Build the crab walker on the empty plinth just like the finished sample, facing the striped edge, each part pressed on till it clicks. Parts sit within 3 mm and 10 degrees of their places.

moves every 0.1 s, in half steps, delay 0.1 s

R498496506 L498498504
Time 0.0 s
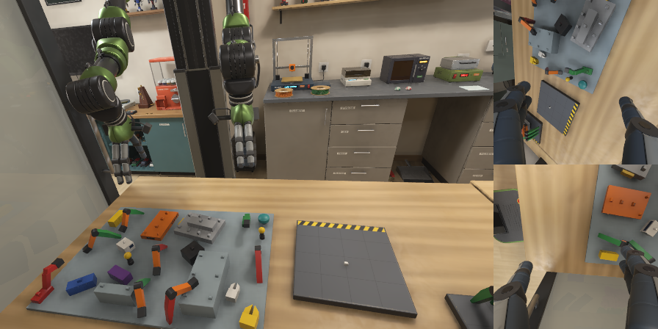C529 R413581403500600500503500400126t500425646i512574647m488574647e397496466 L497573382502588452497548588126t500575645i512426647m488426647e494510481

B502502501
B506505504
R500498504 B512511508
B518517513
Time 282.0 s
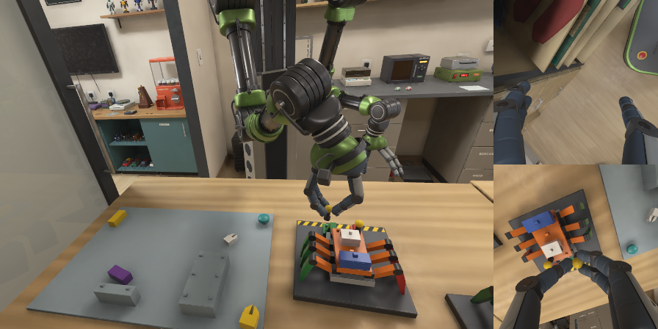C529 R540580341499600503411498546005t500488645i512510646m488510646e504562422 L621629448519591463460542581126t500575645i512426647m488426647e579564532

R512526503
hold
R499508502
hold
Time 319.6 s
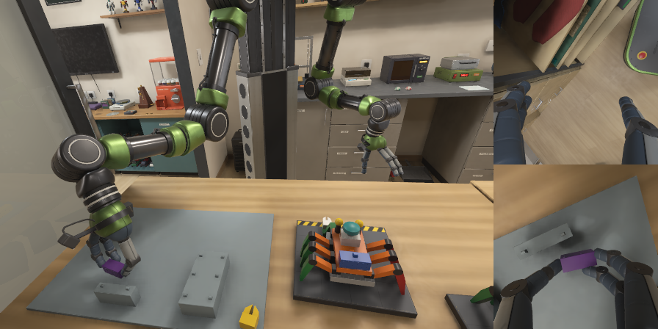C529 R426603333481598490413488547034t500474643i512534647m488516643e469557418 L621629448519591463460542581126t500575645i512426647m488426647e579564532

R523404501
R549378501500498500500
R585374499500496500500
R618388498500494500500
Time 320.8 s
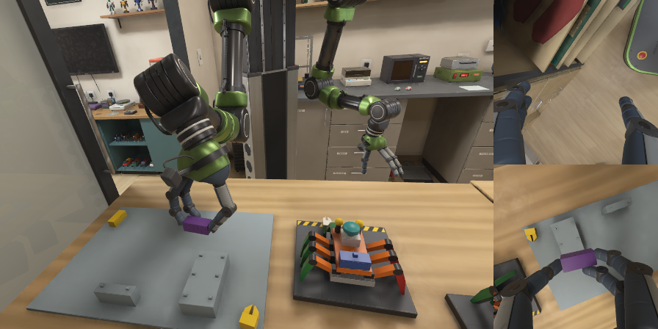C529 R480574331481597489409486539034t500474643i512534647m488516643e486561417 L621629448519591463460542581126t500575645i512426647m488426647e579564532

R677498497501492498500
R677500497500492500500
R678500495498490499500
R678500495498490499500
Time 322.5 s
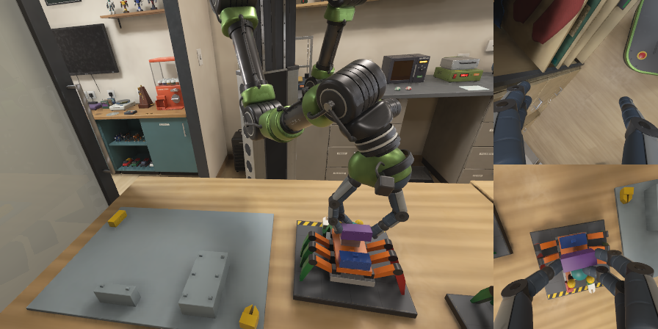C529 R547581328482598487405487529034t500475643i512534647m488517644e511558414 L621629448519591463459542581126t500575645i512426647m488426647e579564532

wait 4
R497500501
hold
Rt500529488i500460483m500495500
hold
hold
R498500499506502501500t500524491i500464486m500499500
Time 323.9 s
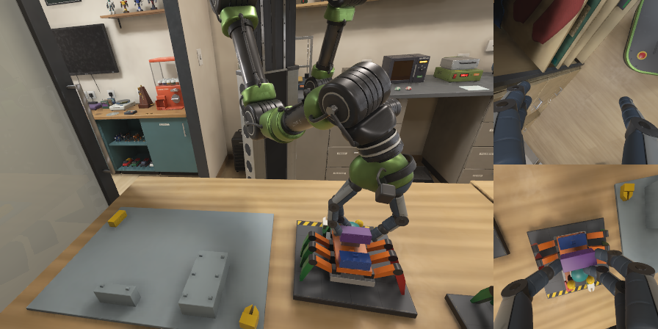C529 R547582327482598493406484529035t500474644i512534646m488518645e511557412 L621629448519591462460542581126t500575645i512426647m488426647e579564532

R500542500t500527490i500463485m500497499
R499534502t500530487i500460483m500494498
R500526504
R502516505t500531487i500458482m500492498
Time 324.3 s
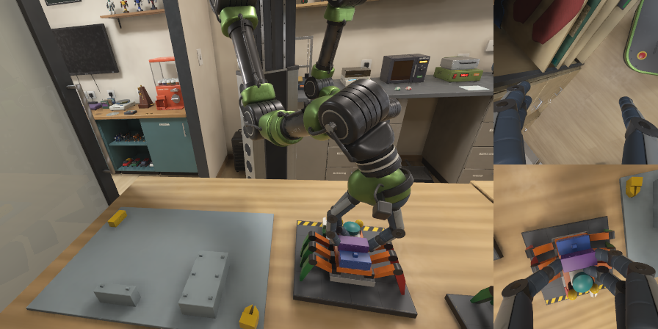C529 R546588327482598494406484530034t500475644i512535646m488518644e511557412 L621629448519591462460542581126t500575645i512426647m488426647e579564532

R501512507
R501514507
R501516507
hold
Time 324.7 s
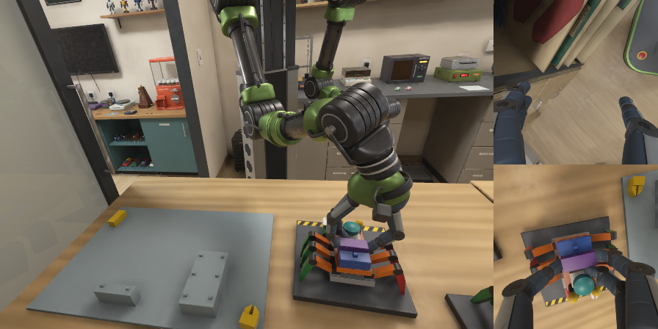C529 R546589327482598494406484530034t500475644i512535646m488518644e511557412 L621629448519591462460542581126t500575645i512426647m488426647e579564532

R501516507
hold
hold
Rm500493500
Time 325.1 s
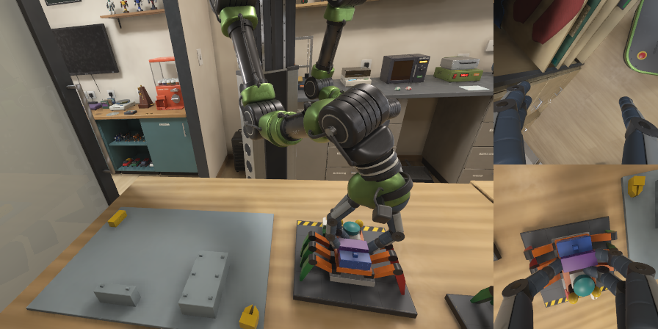C529 R546589327481598494406484530034t500475644i512535646m488518643e511557412 L621629448519591462460542581126t500575645i512426647m488426647e579564532

hold
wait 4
R500498504
R498486504
R500488504500500496500
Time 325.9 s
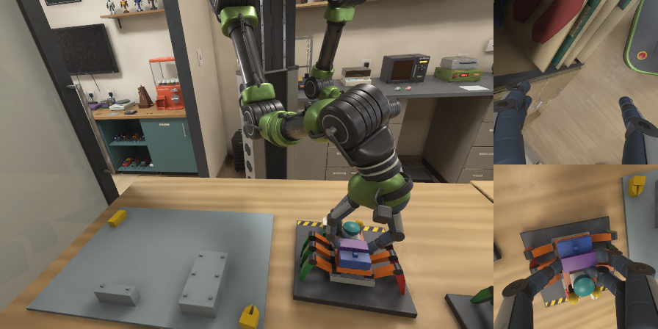C529 R546589327481598495406484529034t500475644i512535646m488517644e511557412 L621629448519591462460542581126t500575645i512426647m488426647e579564532

R501496507499500493500
hold
hold
hold
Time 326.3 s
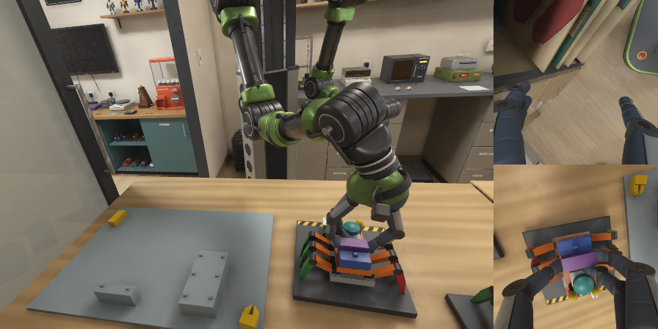C529 R546588327484599494405486529034t500475644i512535646m488517645e510557412 L621629448519591463460542581126t500575645i512426647m488426647e579564532

hold
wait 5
R503502508503502497500
R505502509506502496500
R504504510
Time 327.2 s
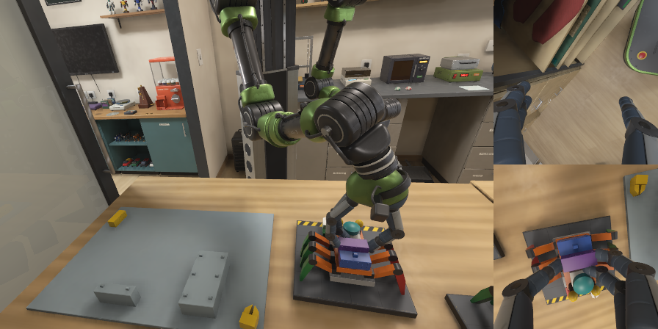C529 R546588327485599494405487529034t500475644i512535646m488517645e510557412 L621629448519591463460542581126t500575645i512426647m488426647e579564532

R504508510
R505510513503502499500
R505512513
R505516513
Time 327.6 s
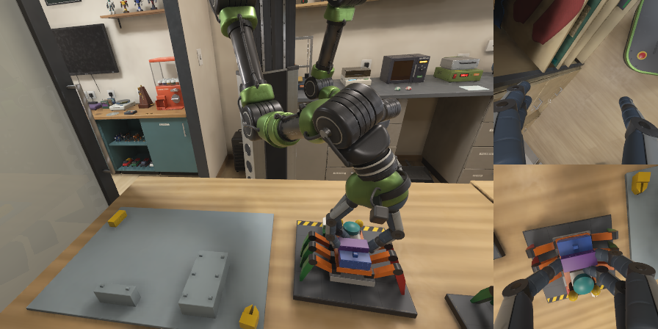C529 R546589327486599496405488530034t500475644i512535646m488517645e510557412 L621629448519591463460542581126t500575645i512426647m488426647e579564532

R505518513
Rt500532485i500465490m500483493
hold
hold
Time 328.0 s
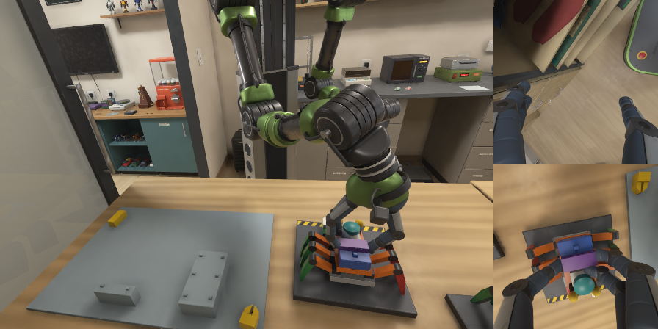C529 R546589327485599496405487530034t500475644i512535646m488517644e510557412 L621629448519591463460542581126t500575645i512426647m488426647e579564532

hold
R502500510
R501490507
R502492510
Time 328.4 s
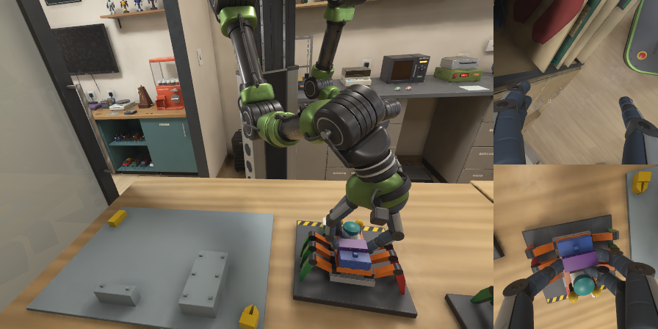C529 R546589327485599496405487529033t500477643i512536647m488517643e510557411 L621629448519591463460542581126t500575645i512426647m488426647e579564532

R504496515499504497500
hold
hold
R506500516501502498500
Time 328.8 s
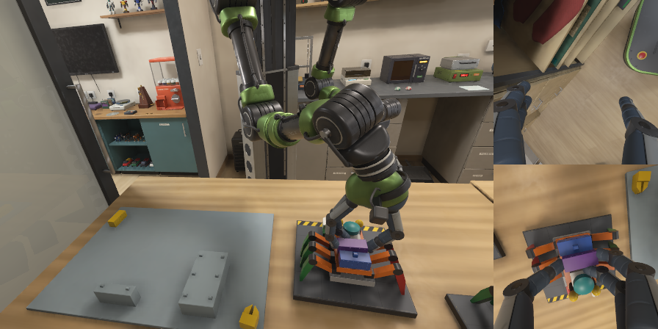C529 R546589327486599496405488530033t500477643i512537647m488517644e510557412 L621629448519591463460542581126t500575645i512426647m488426647e579564532

hold
hold
R505500513
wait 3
R510498517504504502500
R514498519505504504500
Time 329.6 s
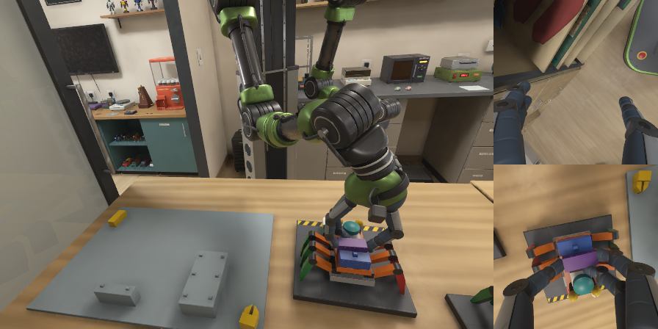C529 R546589327487599495405489530033t500477643i512537647m488517644e509557413 L621629448519591463460542581126t500575645i512426647m488426647e579564532

R514496519
Ri500462488m500483492
hold
R508496512
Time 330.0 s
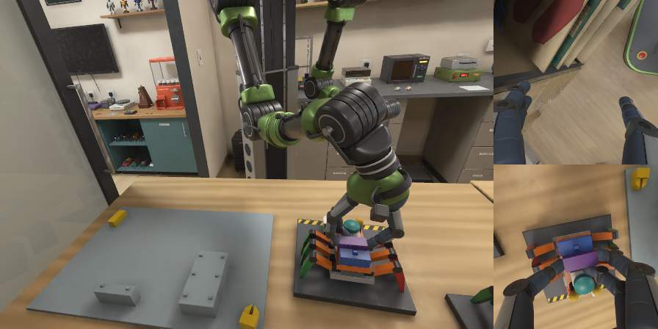C529 R547589328485599497406487531033t500477643i512537647m488517644e510557413 L621629448519591463460542581126t500575645i512426647m488426647e579564532

hold
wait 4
R512498514501504503500
R514498517
R514500517
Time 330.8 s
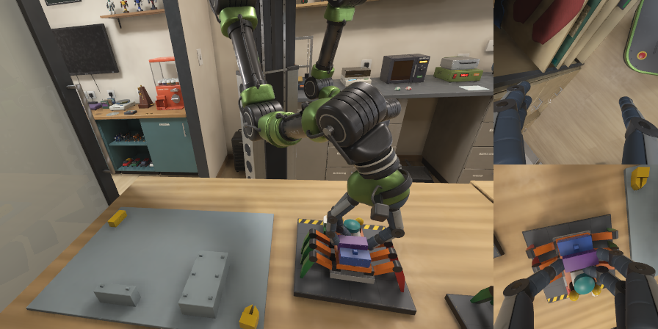C529 R547589328484599497406486531033t500477643i512537647m488517644e510557413 L621629448519591463460542581126t500575645i512426647m488426647e579564532

R513502516
R511506515502502501500
R509508515
R509510515
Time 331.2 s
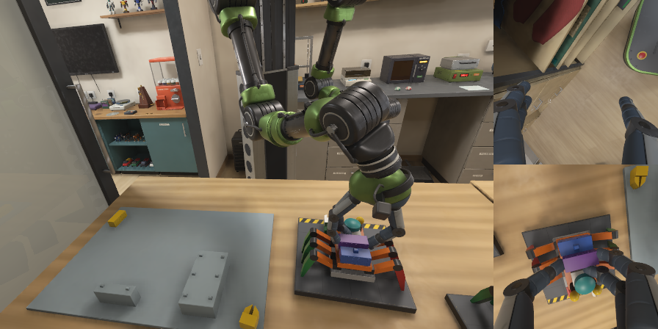C529 R548589329483599497406485532033t500477643i512537647m488517644e511557413 L621629448519591463460542581126t500575645i512426647m488426647e579564532

R507514514
hold
hold
hold
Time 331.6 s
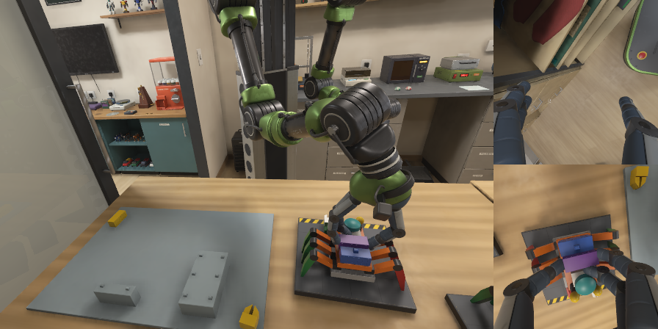C529 R548589329483598497406485531033t500478643i512537647m488518643e511557413 L621629448519591463460542581126t500575645i512426647m488426647e579564532

R507506514
R509502515
R509500515
R510500517
hold
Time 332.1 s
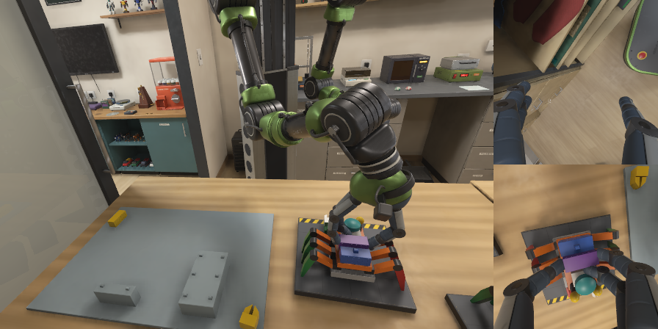C529 R548589329483598497406485531033t500478643i512537647m488518643e511557413 L621629448519591463460542581126t500575645i512426647m488426647e579564532

R507500518
R504502515
R502502512
R501502509
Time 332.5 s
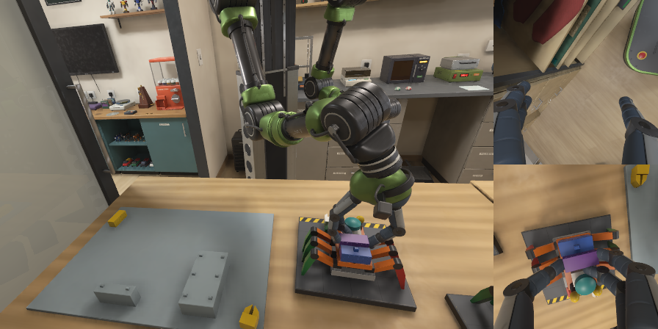C529 R548589329483599497406485531033t500477643i512537647m488517643e511558413 L621629448519591463460542581126t500575645i512426647m488426647e579564532

R501502507
R504502506m500484494
R507502505
R508502506
hold
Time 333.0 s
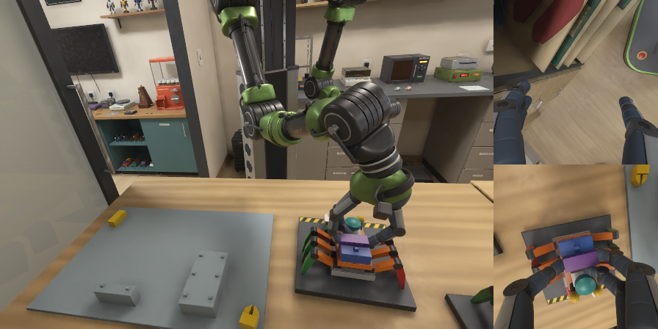C529 R548589329483599497406485531033t500478643i512537647m488517643e511557413 L621629448519591463460542581126t500575645i512426647m488426647e579564532

R509504510
hold
R506504511
R504506510
R502506510
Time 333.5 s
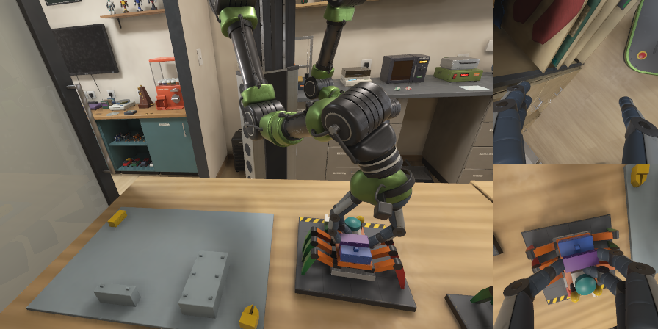C529 R548589329483598497406485531033t500478643i512537647m488518643e511557413 L621629448519591463460542581126t500575645i512426647m488426647e579564532

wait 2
R507498509
R507490509
R509486510
R508482512
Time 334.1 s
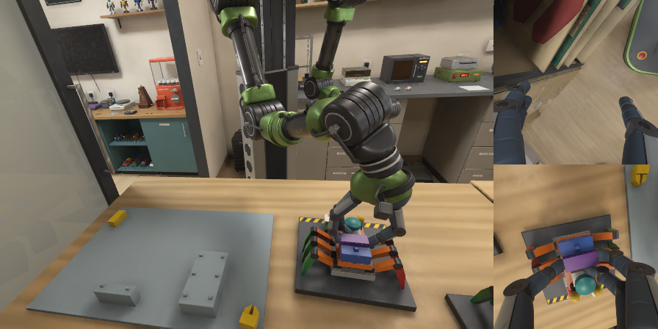C529 R548589329483598497406485531033t500478643i512537647m488517644e511557413 L621629448519591463460542581126t500575645i512426647m488426647e579564532

hold
hold
hold
hold
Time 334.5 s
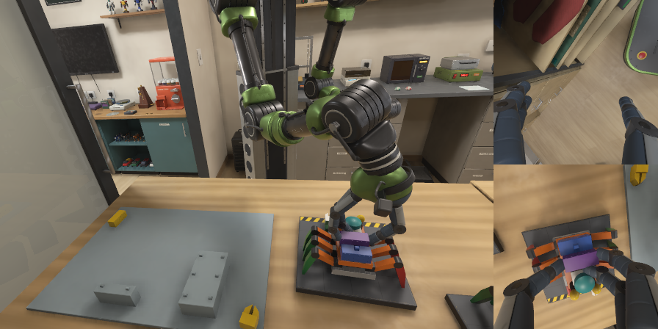C529 R549588330483599497406485532033t500478643i512537647m488517644e511558414 L621629448519591463460542581126t500575645i512426647m488426647e579564532

hold
Rm500483492
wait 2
R505486504
R505482504
R505478504
R505474504
R505472504
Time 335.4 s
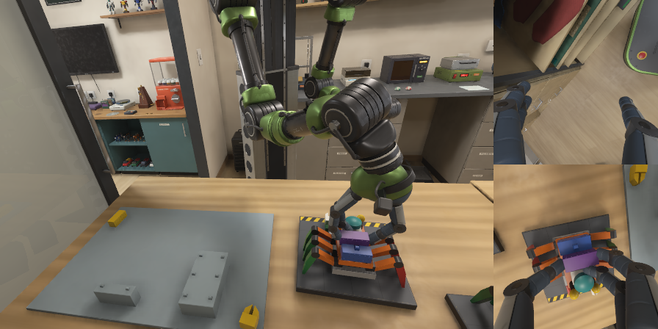C529 R549587330483599497406485532033t500478643i512537647m488517644e511558413 L621629448519591463460542581126t500575645i512426647m488426647e579564532

R505472504
R505468504
R503468503
R503468503
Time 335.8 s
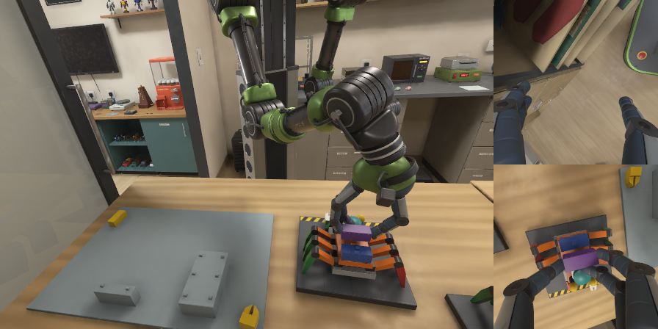C529 R549583330483599497406485532032t500478643i512537647m488516644e512557412 L621629448519591463460542581126t500575645i512426647m488426647e579564532

R499472502t500527487i500463489m500487494
R499478502t500522491i500468492m500492497
R499484502t500520493i500470493m500494498
hold
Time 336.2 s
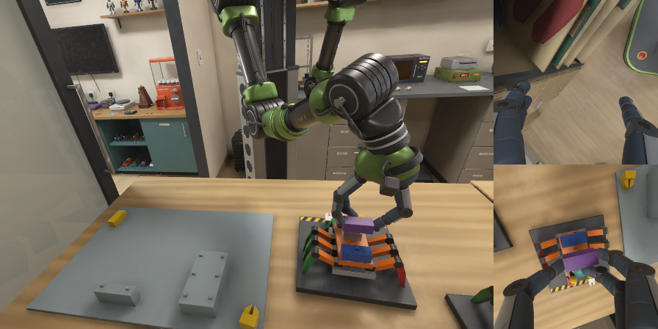C529 R550579331483599498407485532032t500477643i512537647m488515643e512556411 L621629448519591462459542581126t500575645i512426647m488426647e579564532

hold
hold
hold
R482488506
R462478512
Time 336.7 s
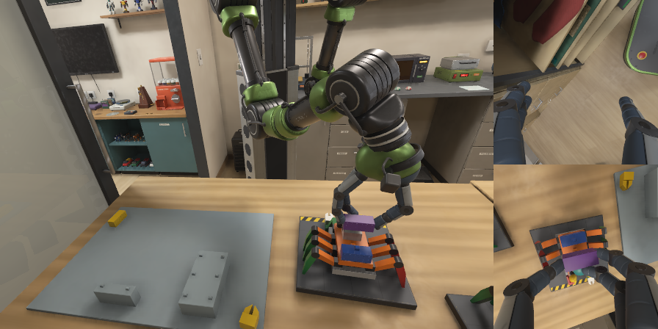C529 R550578331483599498407485532032t500477643i512537647m488515643e513556410 L621629448519591462460542581126t500575645i512426647m488426647e579564532

R424476524
R392482534
R368490544499500502500
R357496545t500523491i500468492m500493497
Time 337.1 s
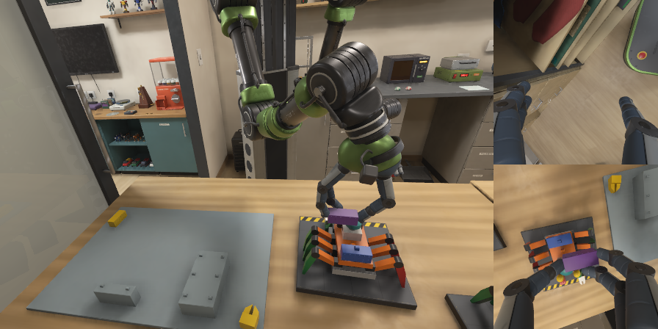C529 R541575333483599497407485532032t500477643i512537647m488515643e509558413 L621629448519591462460542581126t500575645i512426647m488426647e579564532

R354504546499500502500t500526489i500465490m500490496
R357514545t500529487i500463489m500487495
R368540544499500502500t500530485i500461488m500486494
R383570539
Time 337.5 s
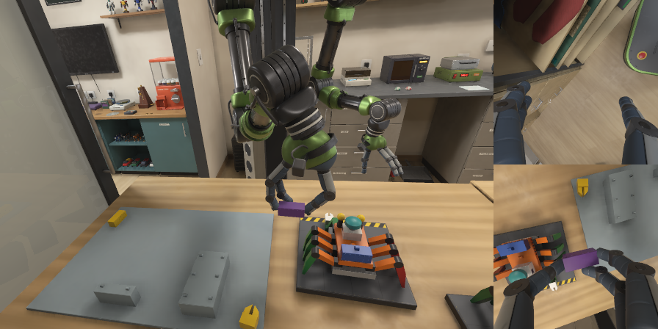C529 R518576340483599497407485532032t500477643i512537647m488515643e500562421 L621629448519591462460542581126t500575645i512426647m488426647e579564532

R411602531t500527488i500464490m500489496
R436620523t500521492i500468492m500493497
R463622515
R481610509t500525489i500465490m500490496
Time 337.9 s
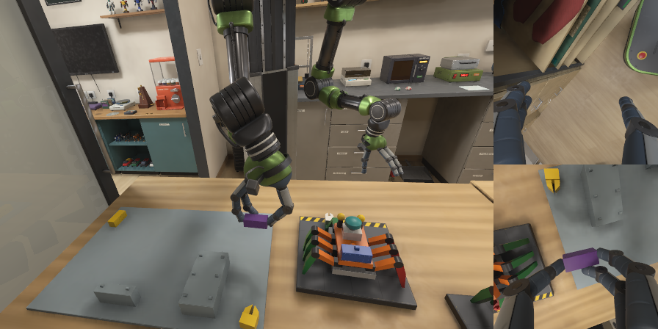C529 R502589345483598497407485532032t500478643i512538647m488515643e494566432 L621629448519591462460542581126t500575645i512426647m488426647e579564532

R491584505t500528487i500462489m500487495
R496560505t500530485i500461488m500486494
R498536504
R498520504t500525489i500465490m500490496
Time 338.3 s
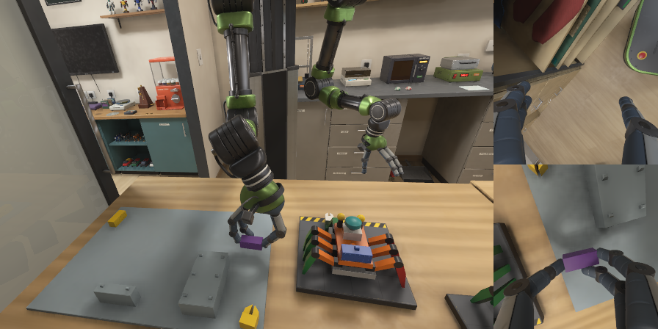C529 R500604346482598497407484532032t500478643i512537647m488515643e494567437 L621629448519591463460542581126t500575645i512426647m488426647e579564532

R499508502t500520493i500469493m500494498
hold
hold
hold
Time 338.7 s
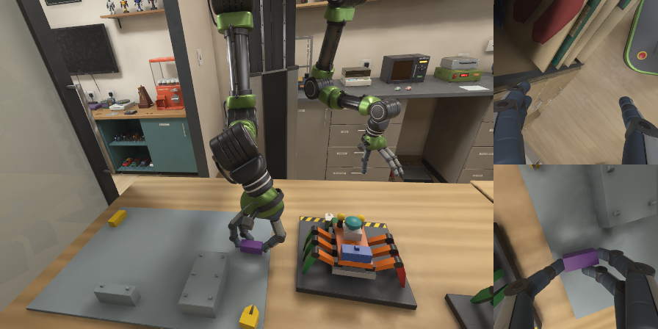C529 R500607346482598497407484532032t500477643i512537647m488515643e494567438 L621629448519591462460542581126t500575645i512426647m488426647e579564532

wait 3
R501504503497498501500
R503508503
R503510503
R501510503
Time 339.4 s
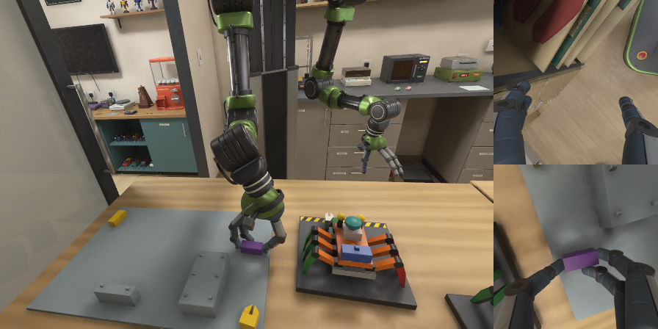C529 R500608346482598496407484532032t500477643i512537647m488515643e494567439 L621629448519591463460542581126t500575645i512426647m488426647e579564532

hold
Rt500516494i500476495m500496498
Rt500505498i500492499m500499499
Rt500499500i500501500m500501500
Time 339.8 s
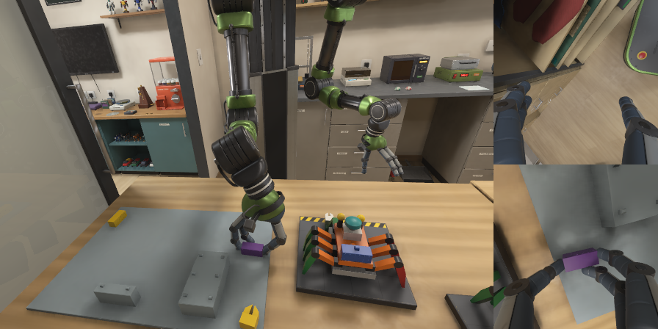C529 R500609346482598495407484532032t500477643i512538647m488515643e494568439 L621629448519591463460542581126t500575645i512426647m488426647e579564532

Rt500498500i500502500m500502500
Rt500497500i500503500m500503500
Rt500496500i500504500m500504500
Rt500488501i500507499m500517502
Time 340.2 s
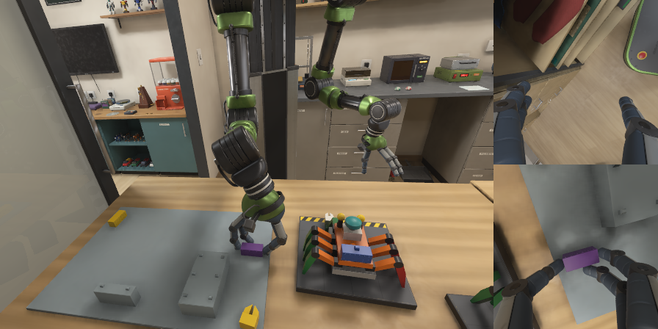C529 R500609346482598495407484532038t500475643i512541647m488518643e494568439 L621629448519591463460542581126t500575645i512426647m488426647e579564532

Rt500485502i500504499m500517503
Rt500485502i500500499
Rt500487502i500495500m500507501
Rt500498501i500494500
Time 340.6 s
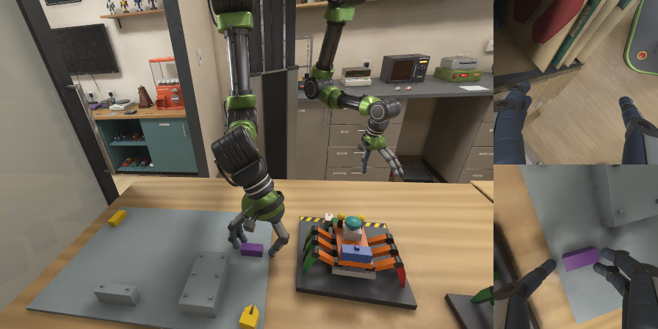C529 R500609346482598495407484532062t500460645i512544646m488534646e494568439 L621629448519591462460542581126t500575645i512426647m488426647e579564532

Rt500503500i500493500
Rt500505500
hold
hold
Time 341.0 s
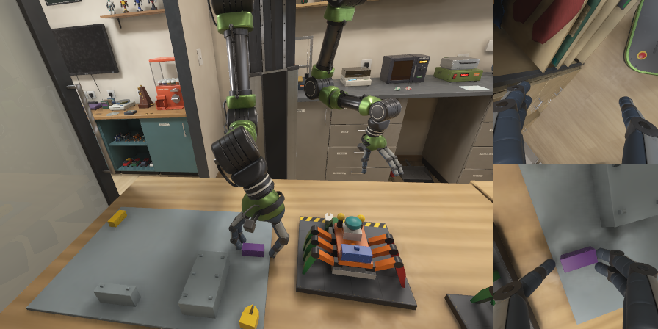C529 R500609346482598495407484532059t500461646i512538647m488536646e494568439 L621629448519591463460542581126t500575645i512426647m488426647e579564532

R499496502
R499492502
R499482502
R499470502
R499462502
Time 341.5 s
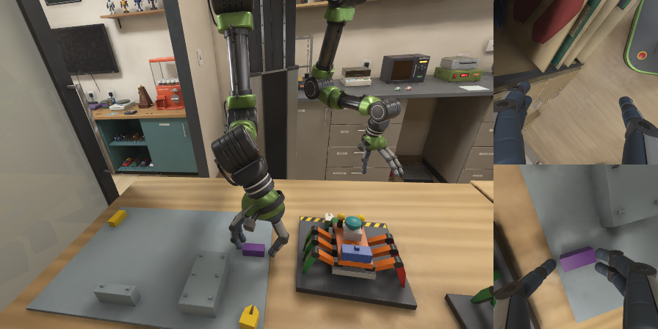C529 R500608346482598495406484532057t500462646i512537647m488536646e494568439 L621629448519591463460542581126t500575645i512426647m488426647e579564532

R499458502
R499468502
hold
hold
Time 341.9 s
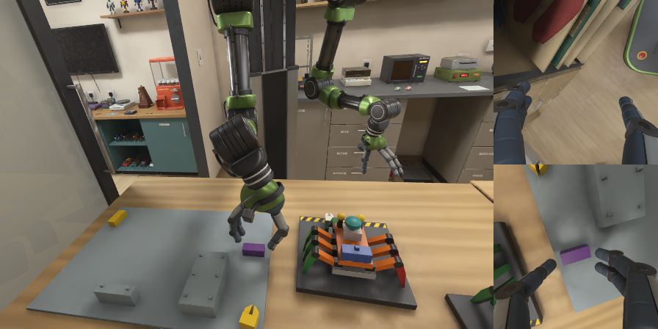C529 R500603346482598495407484532057t500462646i512537647m488536646e494567438 L621629448519591463460542581126t500575645i512426647m488426647e579564532

R501496503
hold
hold
hold
R497502501494490498500
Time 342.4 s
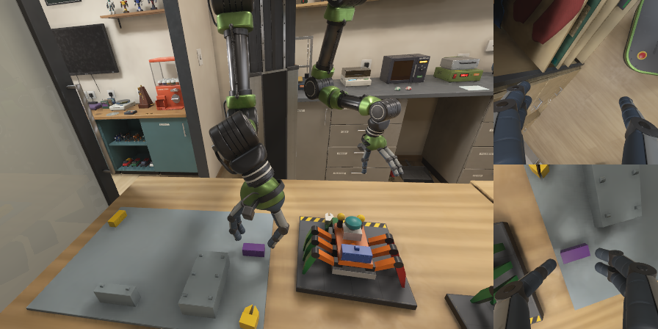C529 R500602346482598495407484532057t500462646i512537647m488536646e494567437 L621629448519591462460542581126t500575645i512426647m488426647e579564532

R494504499490480498500
R491506501486472496500
R493508501486472496500
R495516502490480498500
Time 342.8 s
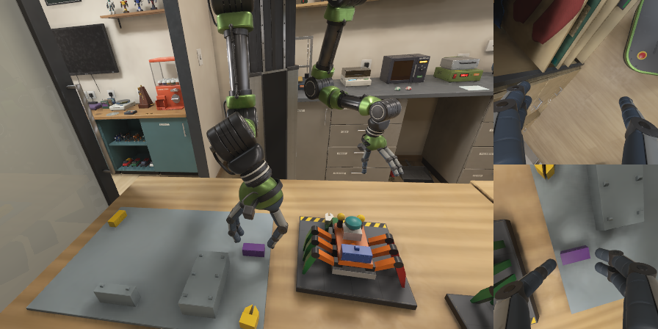C529 R499602346483598490404486525057t500462646i512537647m488536646e494568439 L621629448519591463460542581126t500575645i512426647m488426647e579564532

R497526501494488498500
R499530502
R499528502
R499520502
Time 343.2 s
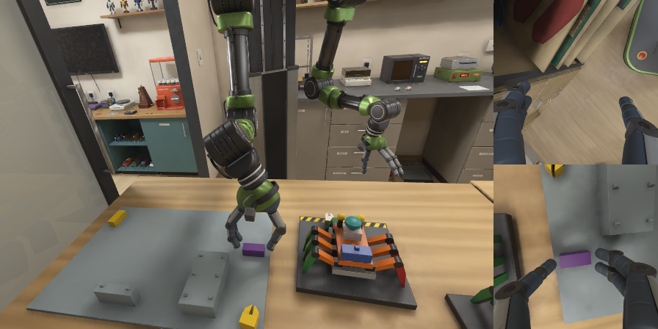C529 R499606346486598485402488517057t500462646i512537647m488536646e494568441 L621629448519591463460542581126t500575645i512426647m488426647e579564532

R499514502
hold
hold
hold
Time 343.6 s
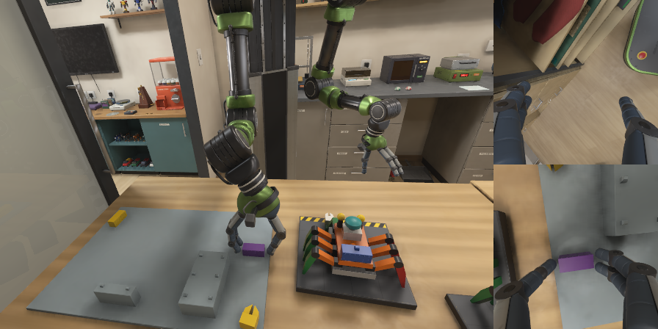C529 R499609346486598485402489516057t500462646i512537647m488536646e494568442 L621629448519591463460542581126t500575645i512426647m488426647e579564532

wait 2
R499500502
R499502502
hold
Rt500504500i500496500m500496501
Rt500505500i500495500m500495501
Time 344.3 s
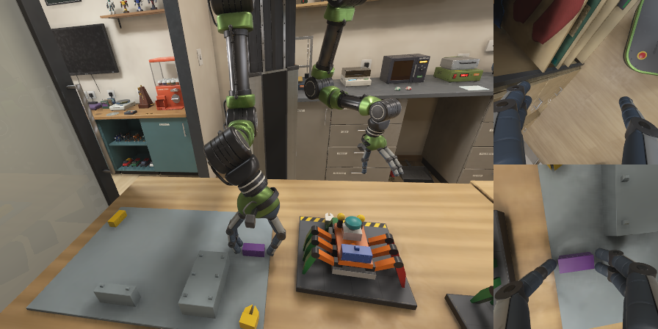C529 R499609346486598485402489516057t500462646i512537647m488536646e494568442 L621629448519591463460542581126t500575645i512426647m488426647e579564532

Rt500505500i500495500
Rt500505500i500495500m500495500
Rt500501500i500495500m500494500
Ri500495500
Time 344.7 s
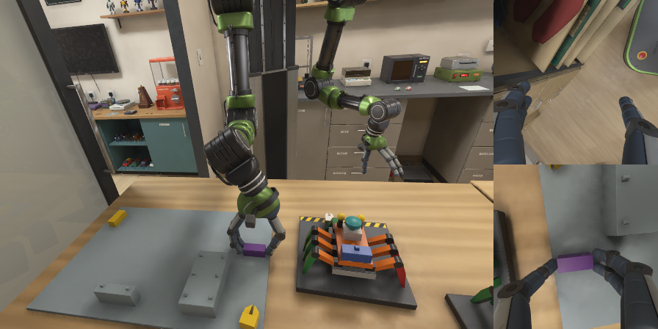C529 R499609346486598484402489516049t500465646i512532647m488531647e494568442 L621629448519591463459542581126t500575645i512426647m488426647e579564532

Rt500506499i500497499m500497499
Rt500516496i500491498m500491497
Rt500525493i500485496m500484495
Rt500527492i500484496m500483495
Rt500526492i500483495m500483495
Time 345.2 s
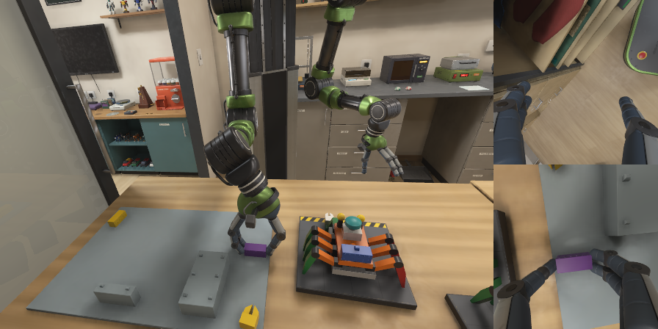C529 R499609346486598485402489516045t500467645i512529646m488528646e494568442 L621629448519591463459542581126t500575645i512426647m488426647e579564532

R497498501
Rm500482495
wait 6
R497492501
R497486501
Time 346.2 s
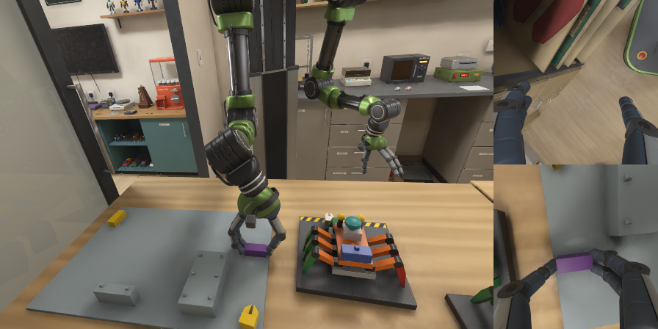C529 R499609346486598485402489516044t500467645i512529646m488528646e494568442 L621629448519591463460542581126t500575645i512426647m488426647e579564532

R497472501
R497462501
R499468502
hold
